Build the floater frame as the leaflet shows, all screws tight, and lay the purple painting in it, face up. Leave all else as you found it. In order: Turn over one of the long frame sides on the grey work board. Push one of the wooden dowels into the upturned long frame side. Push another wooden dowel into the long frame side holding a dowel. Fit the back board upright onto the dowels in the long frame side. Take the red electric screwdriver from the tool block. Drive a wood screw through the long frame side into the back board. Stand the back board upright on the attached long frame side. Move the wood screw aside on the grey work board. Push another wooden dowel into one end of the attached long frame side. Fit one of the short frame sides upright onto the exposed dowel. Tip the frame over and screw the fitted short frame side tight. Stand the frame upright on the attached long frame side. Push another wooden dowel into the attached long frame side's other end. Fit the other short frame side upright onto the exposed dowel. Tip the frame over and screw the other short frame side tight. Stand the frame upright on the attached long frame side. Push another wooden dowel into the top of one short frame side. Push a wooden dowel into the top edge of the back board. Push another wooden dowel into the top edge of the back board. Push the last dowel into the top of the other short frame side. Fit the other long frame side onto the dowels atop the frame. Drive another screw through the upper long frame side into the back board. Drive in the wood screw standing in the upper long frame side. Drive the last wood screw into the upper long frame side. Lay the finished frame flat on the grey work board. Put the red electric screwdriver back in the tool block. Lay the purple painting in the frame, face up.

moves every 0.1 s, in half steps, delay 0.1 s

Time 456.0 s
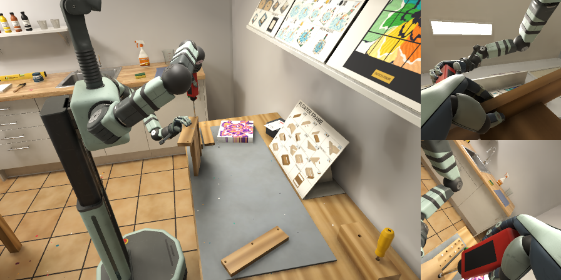C531 R468599540493599514471484594027t485517597i518551603m505562605r487561602e469559442 L463643519572501430499600499012t510474604i514450604m502449605r488449602e394642599

hold
hold
hold
hold
hold
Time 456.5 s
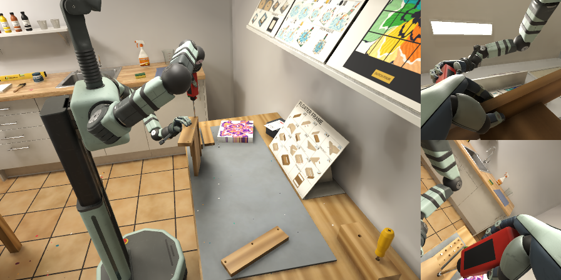C531 R469598540494599515471484594028t488517598i521552603m506562605r488561602e469559442 L463643518572501430499600499012t510474604i514450604m502449605r488449602e394642599

hold
hold
hold
hold
hold
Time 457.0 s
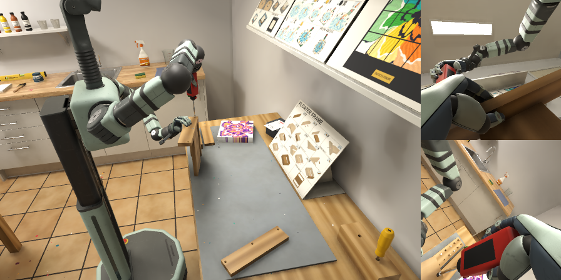C531 R469598540495599515471484594028t488517598i521552603m506562605r488561602e469558442 L463643518572501430499600499012t510474604i514450604m502449605r488449602e394642599

hold
hold
R498524496
R498516496
R497504499
